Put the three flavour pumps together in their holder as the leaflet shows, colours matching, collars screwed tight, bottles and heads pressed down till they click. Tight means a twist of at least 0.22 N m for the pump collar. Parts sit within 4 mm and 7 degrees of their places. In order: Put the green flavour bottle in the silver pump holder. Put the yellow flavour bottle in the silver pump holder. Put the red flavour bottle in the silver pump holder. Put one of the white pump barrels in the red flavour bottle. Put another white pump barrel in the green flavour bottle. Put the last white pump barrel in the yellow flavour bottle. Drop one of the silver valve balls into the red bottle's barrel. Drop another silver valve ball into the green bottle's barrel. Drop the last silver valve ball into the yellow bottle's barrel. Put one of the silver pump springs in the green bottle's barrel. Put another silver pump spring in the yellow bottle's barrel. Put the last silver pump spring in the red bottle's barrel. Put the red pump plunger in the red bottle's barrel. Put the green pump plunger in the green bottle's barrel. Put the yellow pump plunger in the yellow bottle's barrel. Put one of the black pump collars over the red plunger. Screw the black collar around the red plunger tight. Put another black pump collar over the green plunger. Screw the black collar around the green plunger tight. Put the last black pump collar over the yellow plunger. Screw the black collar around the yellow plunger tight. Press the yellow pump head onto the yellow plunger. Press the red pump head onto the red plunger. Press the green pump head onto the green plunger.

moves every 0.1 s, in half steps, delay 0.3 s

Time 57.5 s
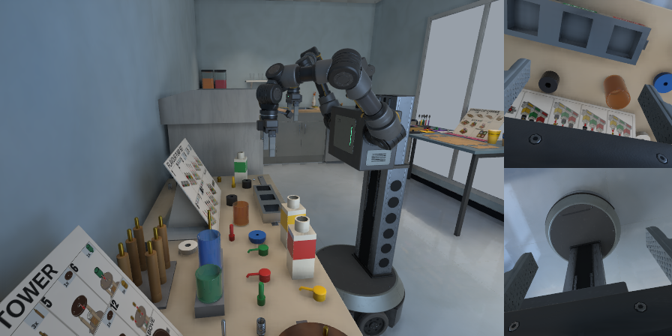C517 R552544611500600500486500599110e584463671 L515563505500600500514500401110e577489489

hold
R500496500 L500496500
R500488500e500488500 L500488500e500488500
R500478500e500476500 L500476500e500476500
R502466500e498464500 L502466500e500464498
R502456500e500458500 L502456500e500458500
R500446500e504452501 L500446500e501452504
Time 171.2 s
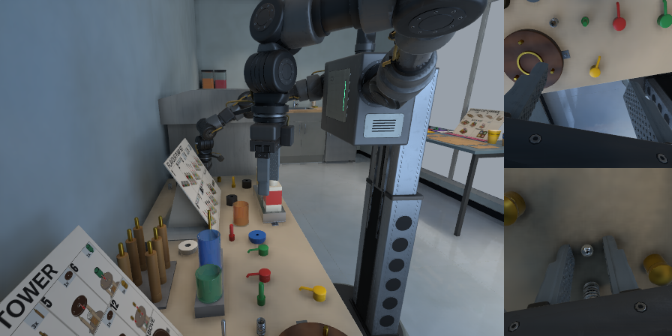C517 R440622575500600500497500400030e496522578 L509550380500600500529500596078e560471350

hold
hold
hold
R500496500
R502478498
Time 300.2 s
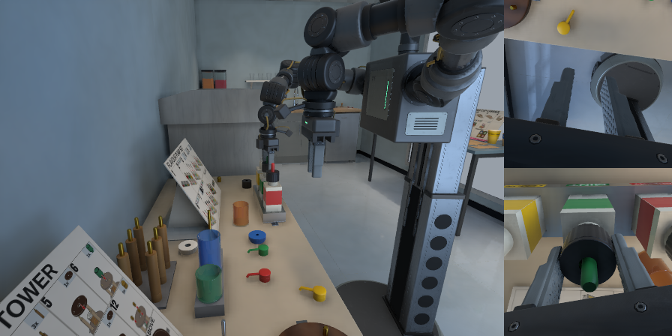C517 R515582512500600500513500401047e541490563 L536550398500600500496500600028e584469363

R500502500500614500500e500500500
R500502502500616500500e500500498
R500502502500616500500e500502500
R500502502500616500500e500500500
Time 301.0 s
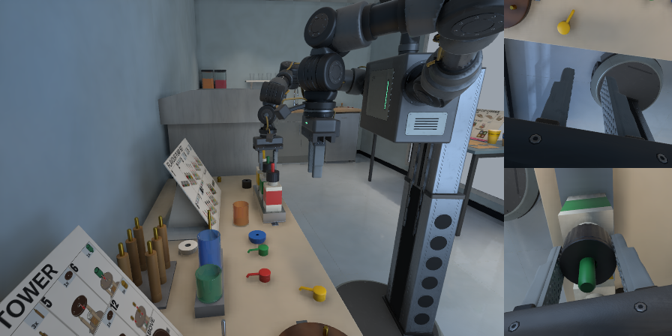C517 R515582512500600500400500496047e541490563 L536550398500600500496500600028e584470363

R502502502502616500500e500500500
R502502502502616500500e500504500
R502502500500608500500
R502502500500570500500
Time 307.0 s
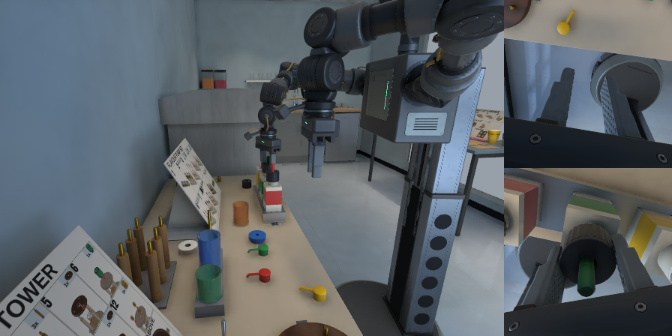C517 R515583512500600500462500592047e541491563 L536550398500600500496500600028e584470363

R500502500
R500502500500504498517
hold
R500502500500502500500
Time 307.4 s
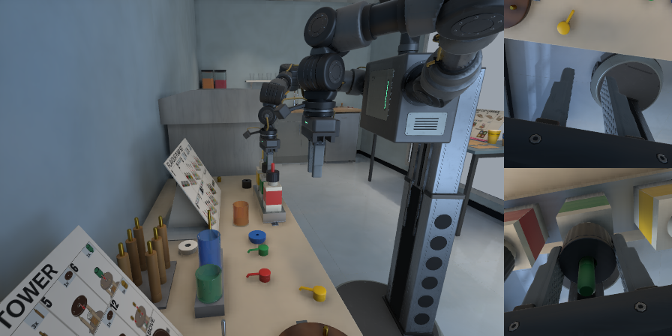C517 R515583512500600500481500598047e541492564 L536550398500600500496500600028e584470363

hold
R500498500
R500490500500498500500
R500482500500496500500
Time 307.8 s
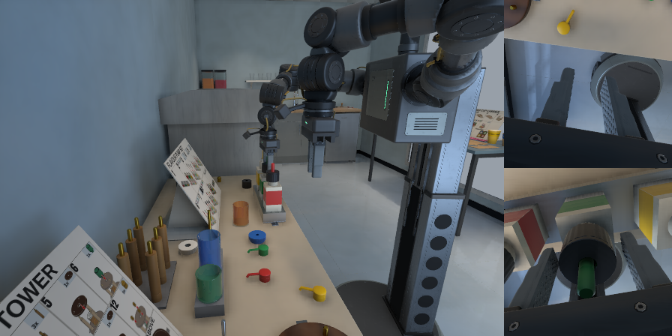C517 R515583512500600500482500598064e541493563 L536550398500600500496500600028e584470363

R500468500
R500456502e504464503
R500436502e508440497
R497424504500500500506e512428500
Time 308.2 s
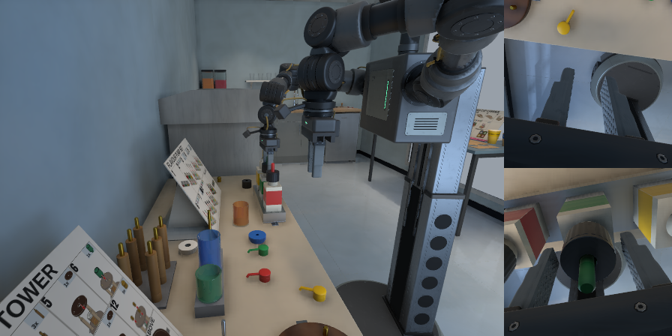C517 R515581512500600500481500598064e541490564 L536550398500600500496500600028e584470363

R486434516e511444508
R469458532
R455486550
R447506561
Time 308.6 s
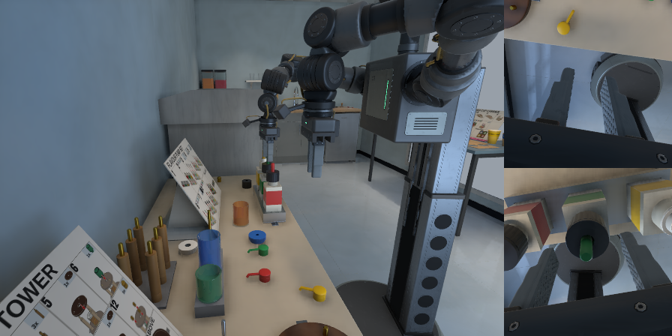C517 R514567513500600500480500598070e543478564 L536550398500600500496500600028e583470363

R450538570
R456562573
R459576577
R461580581
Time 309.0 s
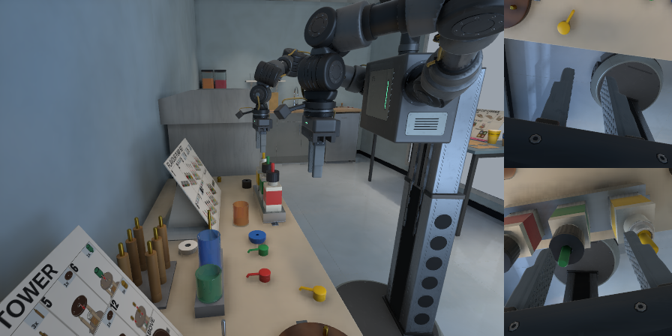C517 R505565523500600500480500598070e542479570 L536550398500600500496500600028e584470363

R466582586e495548536
R471584591
R480582590
R488580589
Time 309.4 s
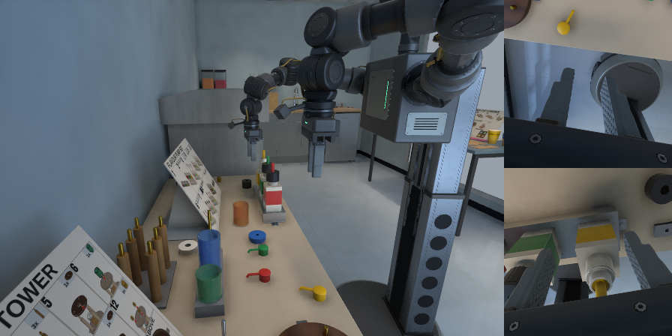C517 R497581539500600500480500598070e541490577 L536550398500600500496500600028e584470363

R492574586
R496564576
R499546554
R499528534
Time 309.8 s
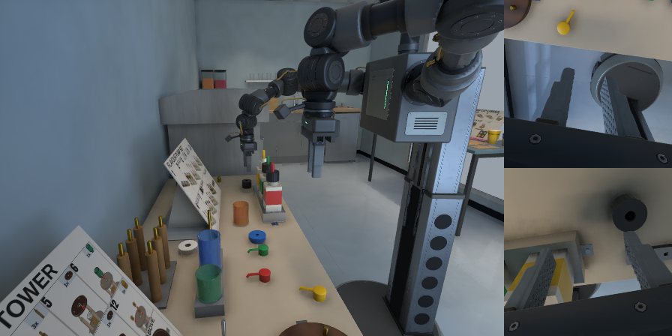C517 R493598558500600500480500598070e541501586 L536550398500600500496500600028e584470363

R500512514
hold
hold
hold
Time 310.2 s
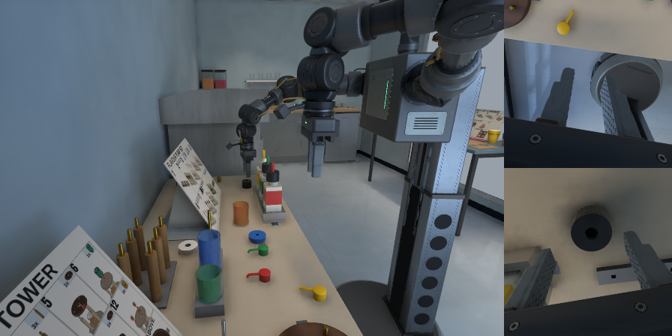C517 R492607568500600500480500598070e542506590 L536550398500600500496500600028e584469363

R500514502
R498530500
R498550500
R498558500
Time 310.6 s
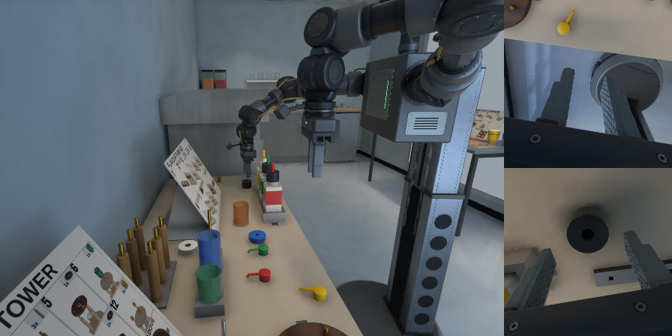C517 R492607568500600500480500598070e542507589 L536550398500600500496500600028e583469363

R500552500
R500534500
R500516500
R502506500
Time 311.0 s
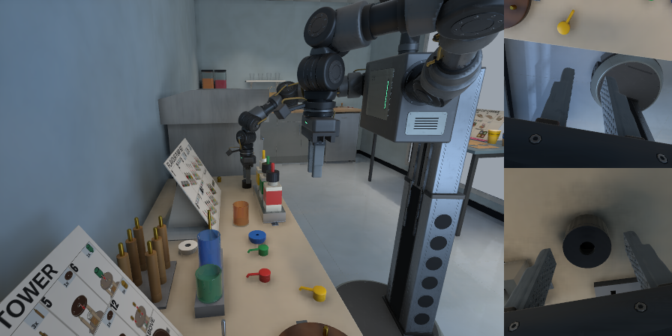C517 R492617568500600500481500598070e542515585 L536550398500600500496500600028e583469363

hold
hold
R500498500500500500469
hold
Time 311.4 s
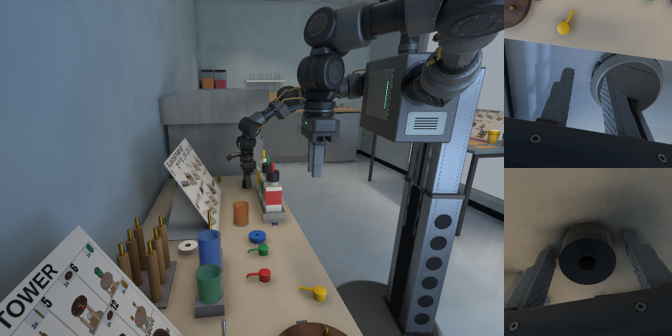C517 R492620568500600500480500598070e542517585 L536550398500600500496500600028e583469363

hold
hold
hold
hold
R500498500500500500492
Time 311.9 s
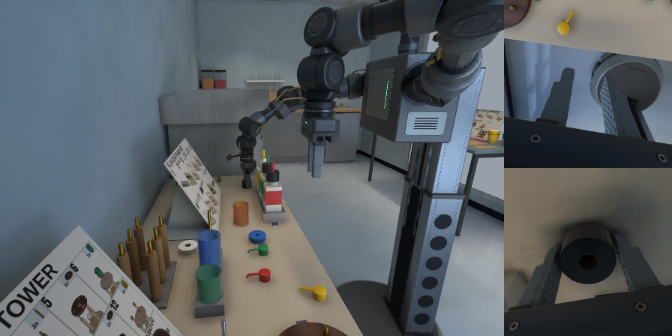C517 R492620568500600500480500598047e542517585 L536550398500600500496500600028e583469363

R500484500500498500500
R500468500500494500500
R503460496500476500500
R507460491500454500500e496470516
R510460487500432500500
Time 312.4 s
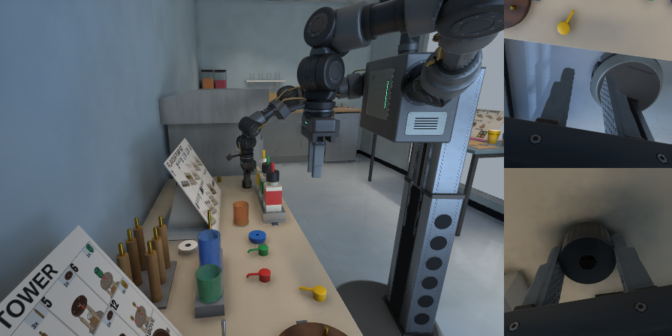C517 R492618568500600500479500598046e542514586 L536550398500600500496500600028e583469363

R510456485500416500500e498462514
R510452483500408498500e499454504
R512452484500406498500e497460506
R511452481500404500500e499458506
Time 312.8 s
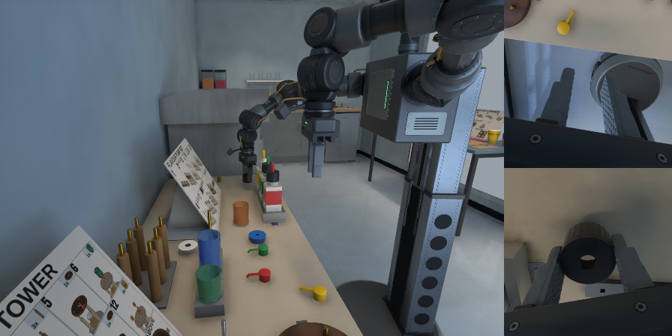C517 R493610566499600500446500584047e542507589 L536550398500600500496500600028e584470363

R510454483500406500500e501460504
R510452483500406500500e502458502
R512452484500406498500e502456500
R510450483500406500500e502462498
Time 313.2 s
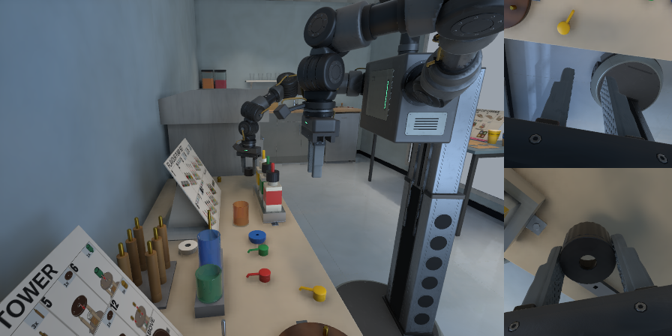C517 R496600562500600500405500531047e542498590 L536550398500600500496500600028e584470363

R512454484500404500500
R512452484500406500500e504460499
R510452483500406500500e505458495
R510452483500406500500e505458493
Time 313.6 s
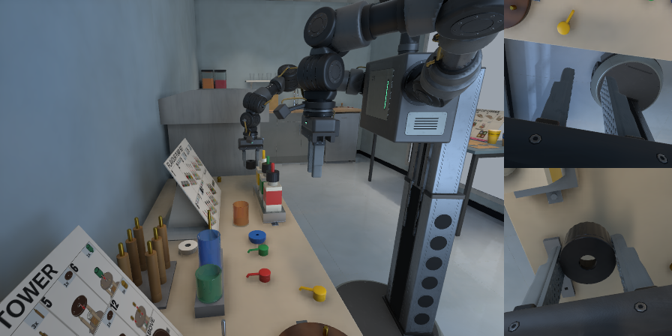C517 R498590559500600500406500465047e543490591 L536550398500600500496500600028e583469363

R510454483500406500500e505466495
R512454484500406498500
R510454483500406498500
R510452483500406500500e509458491
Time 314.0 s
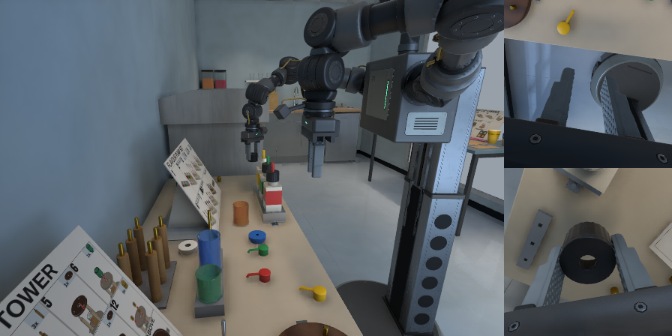C517 R500580555500600500449500414047e544481590 L536550398500600500496500600028e583470363

R513452482500406500500e509466495
R513454482500406500500e511460491
R510458483500406500500e510464489
R510466483500402500500e509470491
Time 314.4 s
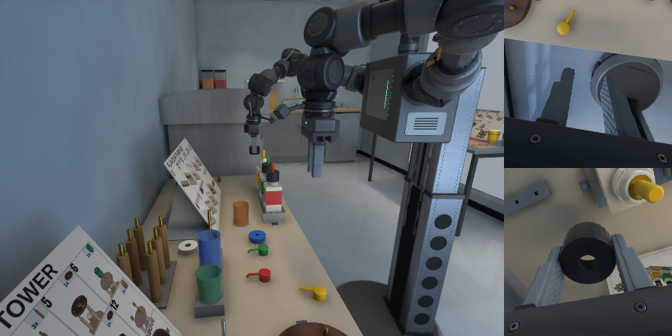C517 R502571552500600500514500401047e546473588 L536550398500600500496500600028e584470363

R510474483500402498500
R512486484500400498500e503486490
R513494482500400500500e501492492
R513500482500400500500e501492490
